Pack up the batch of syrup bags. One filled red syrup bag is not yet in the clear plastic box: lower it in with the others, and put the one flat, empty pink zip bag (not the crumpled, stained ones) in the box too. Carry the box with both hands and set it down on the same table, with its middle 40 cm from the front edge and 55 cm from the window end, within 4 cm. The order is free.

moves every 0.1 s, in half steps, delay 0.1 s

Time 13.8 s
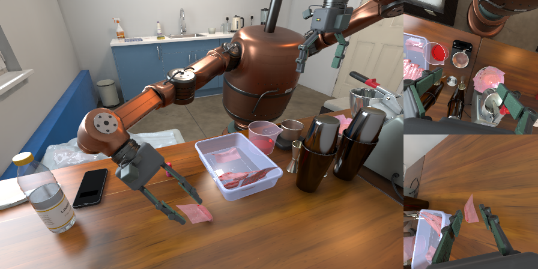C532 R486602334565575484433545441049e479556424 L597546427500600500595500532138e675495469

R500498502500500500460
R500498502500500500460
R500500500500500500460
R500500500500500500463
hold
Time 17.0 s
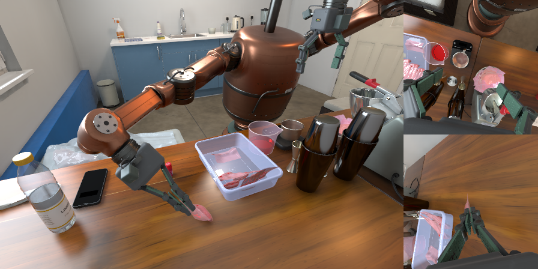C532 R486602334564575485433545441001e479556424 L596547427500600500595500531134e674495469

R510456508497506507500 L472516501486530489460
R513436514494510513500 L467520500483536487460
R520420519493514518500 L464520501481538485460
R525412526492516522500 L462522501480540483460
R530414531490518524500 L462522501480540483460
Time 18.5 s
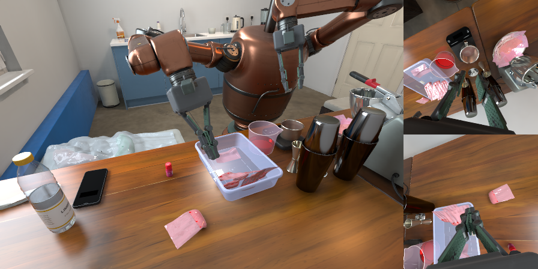C532 R503577355534587464412516454000e448525459 L578558427514592463591473470032e658496463

R492504491501498504539
R481512477503498507500
R463524454507494513500
R447534435510492518500
R436544421510490522500
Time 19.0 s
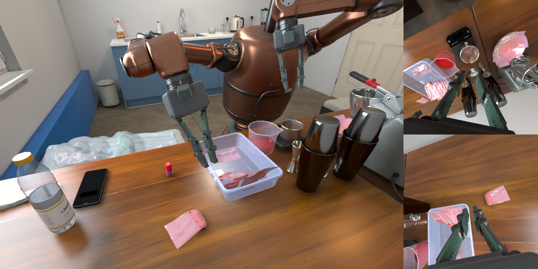C532 R499579350531589468413513453018e449529455 L578557427514592463592474470032e658496463

R431548416511490526500
R431550416511490526500
R436552423511492524500
R450560440508494521500
R466570460505496515500
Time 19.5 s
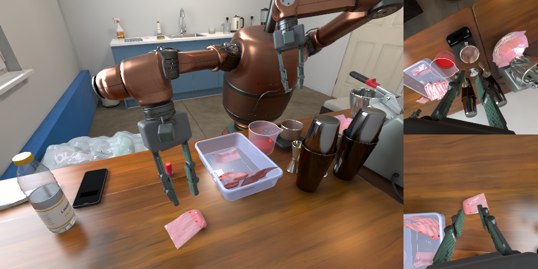C532 R484591333518596478415504447039e464539435 L578557427514592463592474470032e658496463

R482576479
R490576490
R497562496
R500542500
R500522502
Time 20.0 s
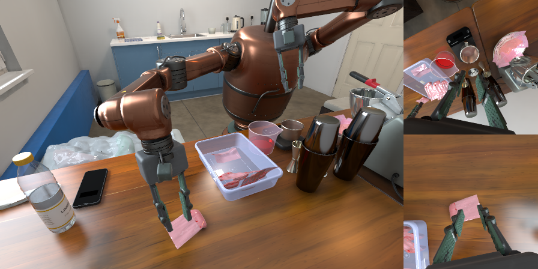C532 R481605329514597481416501445039e472546428 L578557427514592463592474470032e658496463

R500508502
hold
hold
hold
R500502500
R500508500
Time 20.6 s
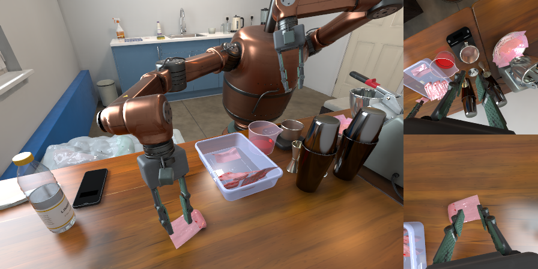C532 R481608329513597480416500446039e471547429 L578557427514592463592474470032e658496463

R500512500
R500512502
R500512502
R502512502
R500512500
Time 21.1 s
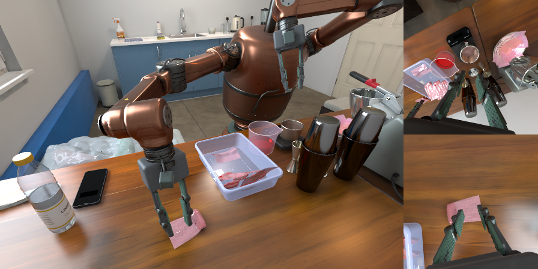C532 R481610329513597480416500446039e471548429 L578557427514592463592474470032e658496463

R500498500
hold
R500498502
hold
hold
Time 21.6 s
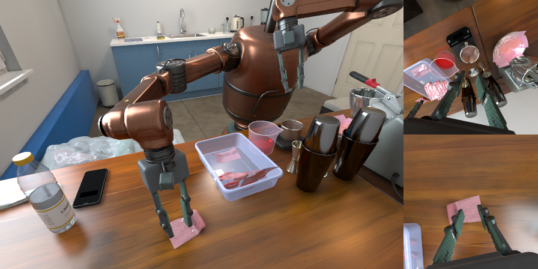C532 R481611329513597480416500446039e471548429 L578558427514592463592474470032e658496463

hold
R500500500500500500461
R500502500
R500504502
hold
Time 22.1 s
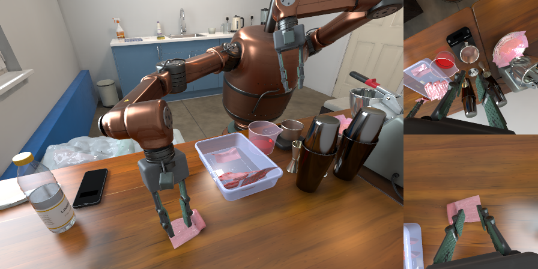C532 R481611329513597480416500446036e471549429 L578557427514592463592474470032e658496463

hold
R500502500
hold
hold
hold
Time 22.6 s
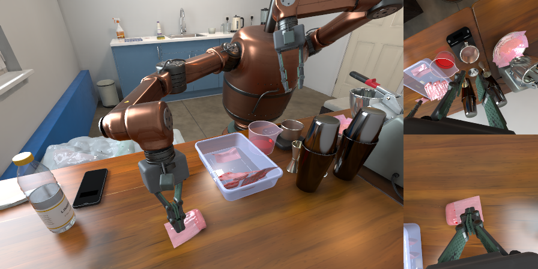C532 R481612329513597480416500446000e471549429 L578557427514592463592474470032e658496463

R500490500501498504500
R500482500505498505533
R500478500512500510500
R502482502519500513500
R502492502521500514500
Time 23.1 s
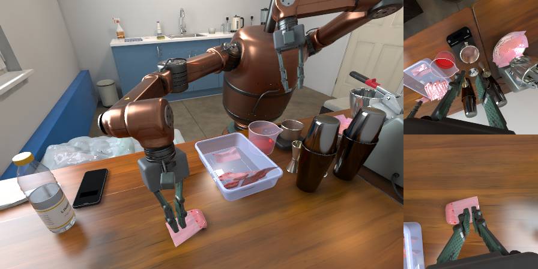C532 R481610329512598482416500445008e474547427 L578557427514592463592474470032e658496463

R502498502521500514500
R500506502514500511500
R502512502
R500516500
R500516500
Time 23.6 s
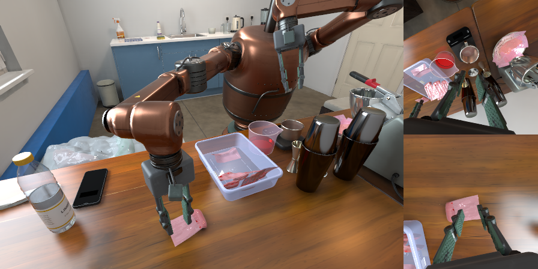C532 R481609329503600495416500445039e489546418 L578557427514592463592474470032e658496463

hold
hold
R500502500
hold
hold
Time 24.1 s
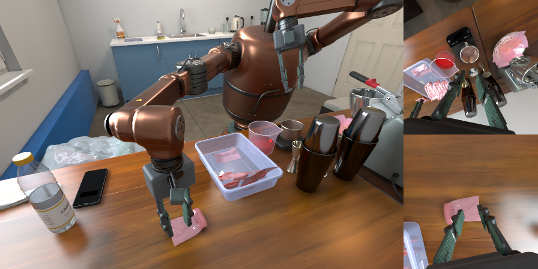C532 R481611329502600496417500445039e489546418 L578557427514592463592474470032e658496463

R500504500500500500490
R500504500500500500490
R500506500500500500490
R500508500500500500490
R500508500500500500490
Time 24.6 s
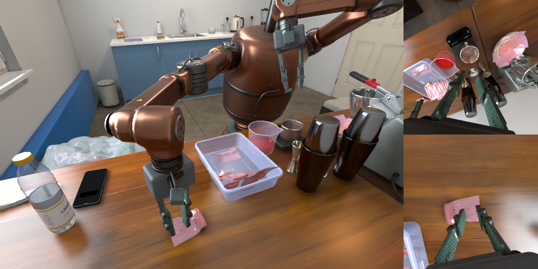C532 R481611329503600496416500445028e490547418 L578557427514592463592474470032e658496463

R498508500500500500490
R498508498500500500490
R498506498498500500491
R498506498498500500493
hold
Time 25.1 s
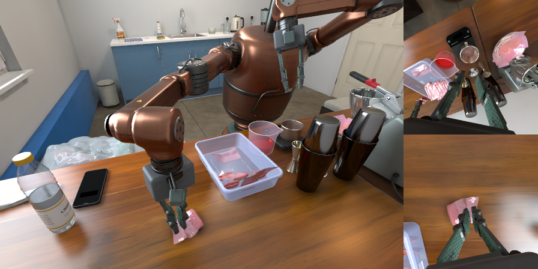C532 R481612329503600496416500445005e490547418 L578557427514592463592474470032e658496463

R500504502500500500500
hold
R500502500
hold
hold
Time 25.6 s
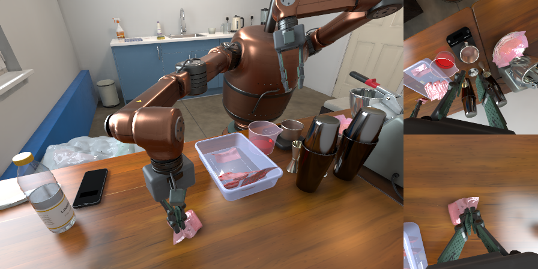C532 R481612329503600495416500445002e489547418 L578557427514592463592474470032e658496463

hold
hold
hold
hold
hold
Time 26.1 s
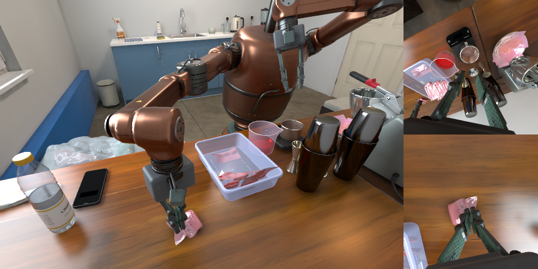C532 R481612329503600495416500445002e489547418 L578557427514592463592474470032e658496463

hold
hold
hold
hold
hold
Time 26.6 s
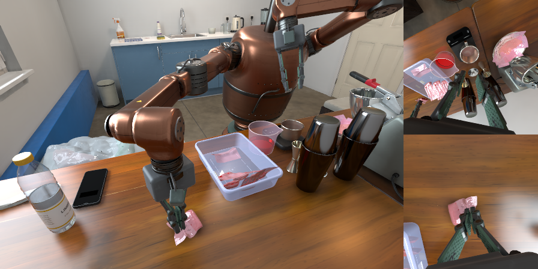C532 R481612329503600495416500445002e489547418 L578557427514592463592474470032e658496463

hold
hold
hold
hold
hold
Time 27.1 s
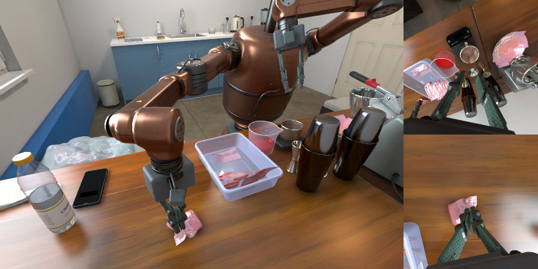C532 R481612329503600495416500445001e489547418 L578557427514592463592474470032e658496463

hold
hold
hold
hold
hold
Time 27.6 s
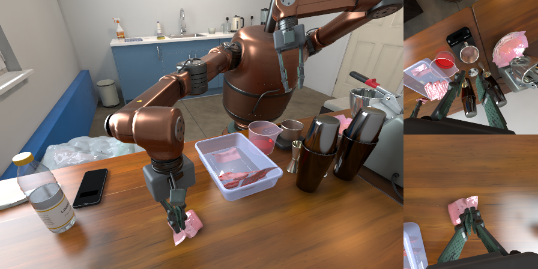C532 R481612329503600495416500445002e489547418 L578557427514592463592474470032e658496463

hold
hold
hold
hold
hold
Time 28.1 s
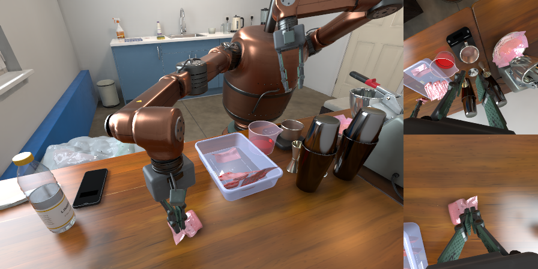C532 R481612329503600495416500445002e489547418 L578557427514592463592474470032e658496463

hold
hold
hold
R502500502 L496502501498504498500
R505492505 L492504502495508497500
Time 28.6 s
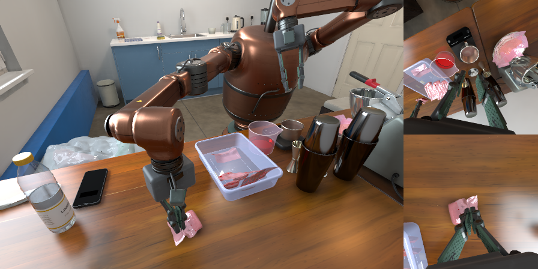C532 R481612329503600495416500445002e489547418 L578557427514592463592474470032e658496463

R512480510 L486510501493518493500
R519462515 L480512502488524490500
R528444519 L476516503486530489500
R533428522 L474518503486532489500
R533416522 L476518501486532489500
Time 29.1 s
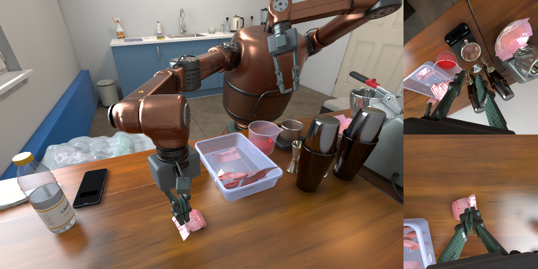C532 R484605331502600495416499445002e484544421 L574560427513588454584466458032e655496463

R533410522 L474520501485532487500
R529408523 L474518501483532487500
R528412527500502500500 L472518501483532487500
R532424539500504498500 L474518501484534489500
R539440554498506498500 L474518501486534489500
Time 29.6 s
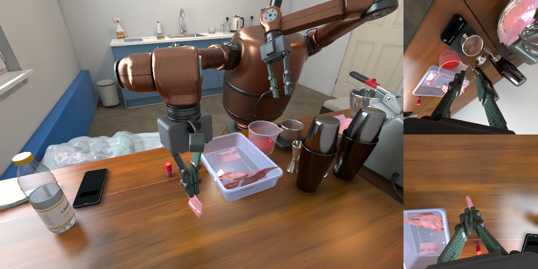C532 R491586336502600494416499446002e479536424 L568564427509580441568452445032e652497461

R547462572495508497500 L474520501485534487500
R556478587495508495500 L472518501483532487500
R560488598495510495500 L472518503483532487500
R563492604495510493500 L472518503484532489500e487502498
R563492604495512493500 L474518503486534489500
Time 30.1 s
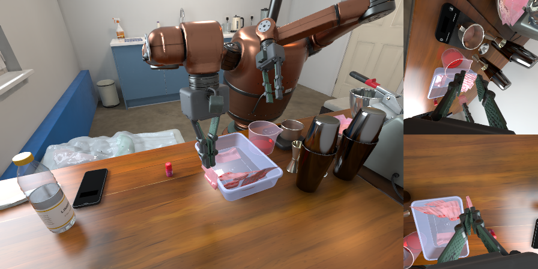C532 R502579353503599490413498451002e465531435 L562568427500572431547439436032e649499460

R563494604495512493500 L474518501485534487500
R563494604495512493500 L472516501485534487500
R563494602495510495500 L474518501483532487500
R560498598495510495500 L474518503484532489500
R556504589497508494500 L474518503484532489500
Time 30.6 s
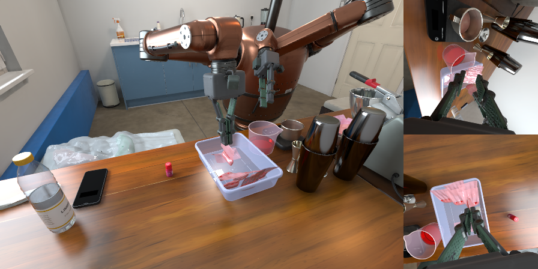C532 R516578375505598483409498459002e454527449 L556572427489564424524428435032e646500459

R545520573497508494500 L472518501486534489500
R535534552 L472520501485534487500
R520550531500504498500 L472520501485534487500
R511564514 L472518503483532487500e497506494
R503572504 L472518501484532489500e495506497
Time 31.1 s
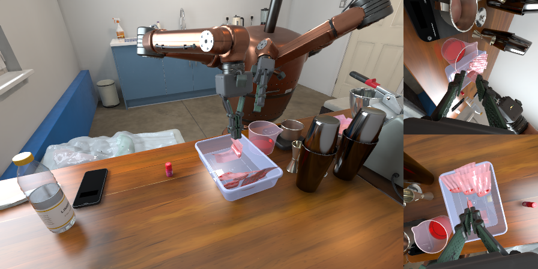C532 R524584388507598480407499463002e451524455 L550577427475557422501419441032e645503458

R500572502 L474518501484532489500e501506496
R500568502 L474518503486532489500e503510495
R500558502 L476516503488530488500e505510495
R500544502 L480512504490524490500
R500530500500500498522 L486510501493518493500
